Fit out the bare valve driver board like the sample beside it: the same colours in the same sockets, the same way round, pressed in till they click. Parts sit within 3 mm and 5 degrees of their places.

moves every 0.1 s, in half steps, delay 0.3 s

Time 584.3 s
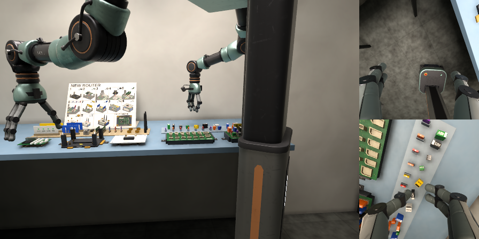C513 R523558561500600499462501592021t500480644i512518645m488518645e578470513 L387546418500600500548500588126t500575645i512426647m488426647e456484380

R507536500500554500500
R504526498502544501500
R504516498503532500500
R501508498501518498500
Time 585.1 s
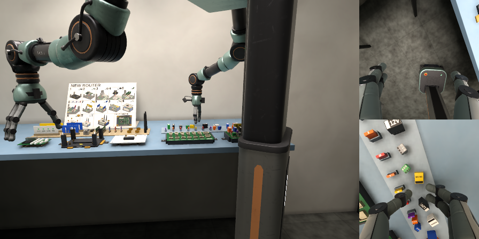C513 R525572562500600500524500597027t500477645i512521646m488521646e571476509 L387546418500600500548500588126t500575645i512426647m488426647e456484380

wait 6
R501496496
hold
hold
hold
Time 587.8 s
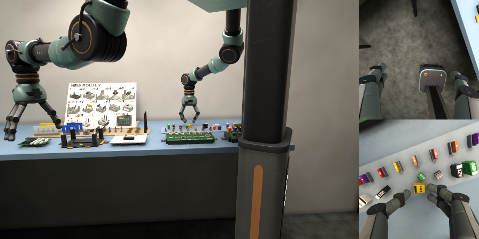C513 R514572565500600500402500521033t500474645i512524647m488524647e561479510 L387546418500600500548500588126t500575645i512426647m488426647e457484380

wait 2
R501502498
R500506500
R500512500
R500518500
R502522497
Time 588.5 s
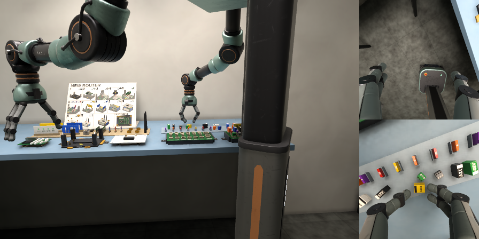C513 R515573565500600500402500521033t500474645i512524647m488524647e560479510 L387546418500600500548500588126t500575645i512426647m488426647e456484380

R501518498t500504500i500496500m500496500
R501512498t500505500i500495500m500495500
R500506497
R500502497t500505500i500495500m500495500
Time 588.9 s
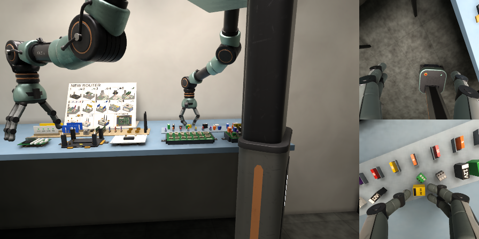C513 R514577565500600500402500521032t500475645i512524647m488524646e556480509 L387546418500600500548500588126t500575645i512426647m488426647e456484380

Rt500503499i500498499m500498499
Rt500506498i500496499m500496499
hold
Rt500506498i500495499m500495499
hold
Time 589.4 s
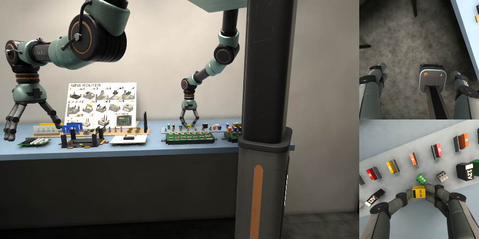C513 R514578565500600500402500521022t500480645i512519646m488519646e555480509 L387546418500600500548500588126t500575645i512426647m488426647e457484380

R501494498
R502482497
R502466497
R503444492502504501500
R509432479502512501500
R517446448500528500500
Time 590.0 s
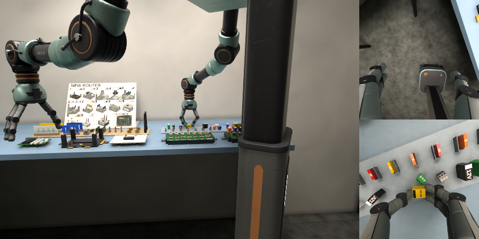C513 R514576565500600500402500521022t500480645i512519647m488519647e558479509 L387546418500600500548500588126t500575645i512426647m488426647e457484380

R527472418497546500500
R536490394499564502500
R539496379500574500500
R541498373500576500500
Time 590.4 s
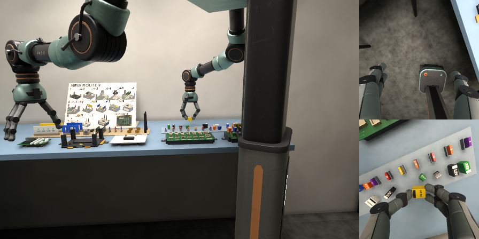C513 R517565558500600500406500534022t500480645i512519647m488519647e574476507 L387546418500600500548500588126t500575645i512426647m488426647e457484380

R540498375499576502500
R540500375499578502500
R539502379497576500500
R535514391497568500500
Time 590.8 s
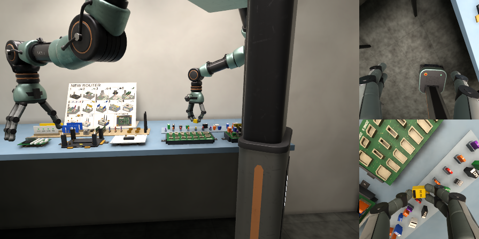C513 R525565534500600501435499576022t500480645i512519647m488519647e591473497 L387546418500600500548500588126t500575645i512426647m488426647e456484380

R529526409500556500500
R519526442500536500500
R511522468498520499500
hold
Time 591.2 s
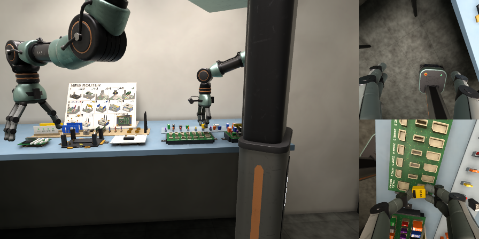C513 R533567510499600500480500598022t500480645i512519647m488519647e599473481 L387546418500600500548500588126t500575645i512426647m488426647e456483380

R500504497
hold
hold
hold
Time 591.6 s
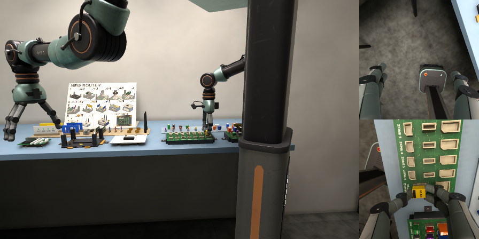C513 R534571504500600500493500600022t500480645i512519647m488519647e599475476 L387546418500600500548500588126t500575645i512426647m488426647e456483380

hold
hold
R501498498502500501500
hold
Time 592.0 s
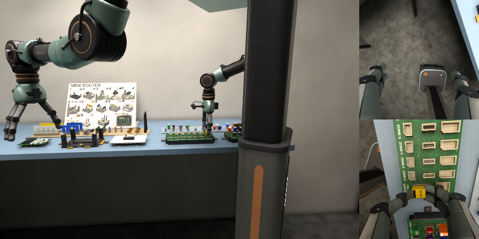C513 R534571504500600500493500600022t500480645i512519647m488519647e599475476 L387546418500600500548500588126t500575645i512426647m488426647e456483380

hold
hold
hold
hold
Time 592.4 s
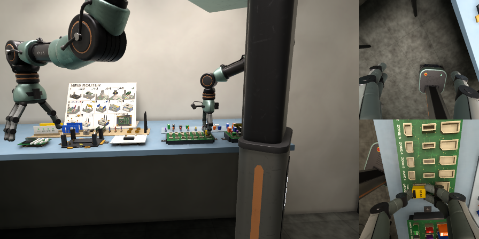C513 R534571504499600500493500600022t500480645i512519647m488519647e599475476 L387546418500600500548500588126t500575645i512426647m488426647e456483380

hold
R500500500
R502500501
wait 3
R503500500502500501500
hold
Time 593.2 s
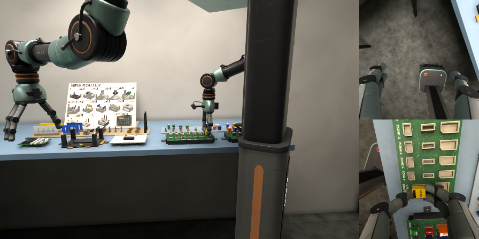C513 R534571505499600500493500600022t500480645i512519647m488519647e599475476 L387546418500600500548500588126t500575645i512426647m488426647e456483380

R503502500504500501500
R503504500
R501506498
R500506500
R500504500
